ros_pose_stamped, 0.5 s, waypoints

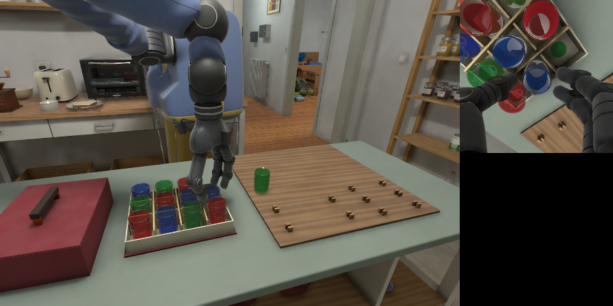R 723 -213 80, 0 0 -100, -60 80 0, 53, tips 0 -39 177, 15 37 178, -15 37 178. Base. Camera 1199 -387 404, -82 39 -42, 42 91 1
pose: {position: {x: 0.7230, y: -0.2133, z: 0.0798}, orientation: {x: -0.314, y: 0.949, z: 0.002, w: 0.000}}
gripper: {position: 0.0533}
thumb: {thumb_x: 0.0000, thumb_y: -0.0387, thumb_z: 0.1770}
index: {index_x: 0.0152, index_y: 0.0371, index_z: 0.1782}
middle: {middle_x: -0.0152, middle_y: 0.0370, middle_z: 0.1784}
base: {forward: 0.0000, left: 0.0000, turn_left: 0.000}

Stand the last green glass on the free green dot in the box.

pose: {position: {x: 0.7134, y: -0.1409, z: 0.1160}, orientation: {x: -0.314, y: 0.949, z: 0.002, w: 0.001}}
gripper: {position: 0.0677}
thumb: {thumb_x: 0.0000, thumb_y: -0.0462, thumb_z: 0.1770}
index: {index_x: 0.0152, index_y: 0.0442, index_z: 0.1781}
middle: {middle_x: -0.0152, middle_y: 0.0444, middle_z: 0.1783}
